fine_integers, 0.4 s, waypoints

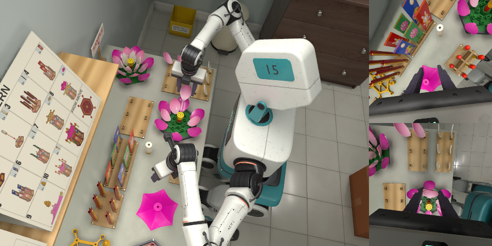R 356 -132 161, -2 -11 -99, -100 2 2, 50. L 346 260 148, 24 0 -97, -63 -76 -16, 46. Base. Camera 286 651 1265, 3 -49 -87, -96 -27 12
35620,-13210,16122,21367,-21716,914,5033,34628,26013,14792,-28508,10440,-3530,4623,0,0,0

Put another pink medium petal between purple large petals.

32339,-10968,11230,16480,-25334,1105,4052,34618,26008,14774,-28510,10445,-3537,4623,-8,1,1
